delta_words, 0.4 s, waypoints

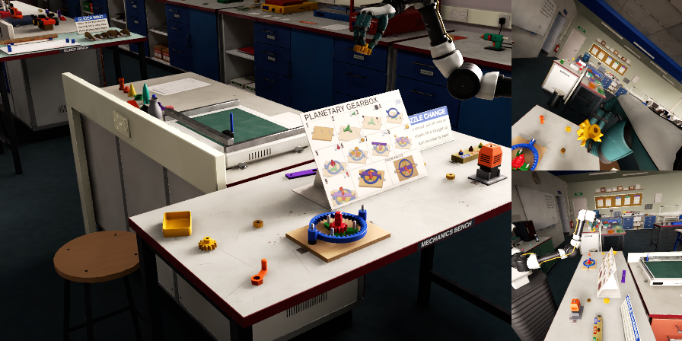R 311 355 1808, -35 88 -31, -77 -46 -44, 22, tips 15 27 124, 24 64 125, 7 65 125, -10 41 58, -22 41 52. Base. Camera 885, -1 38 92, 100 3 0

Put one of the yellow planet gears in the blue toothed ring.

R left 2 down 1 away 1 tipaway 0 close 14t501507498i499497499m500497499r500500500l500500500 B576593415
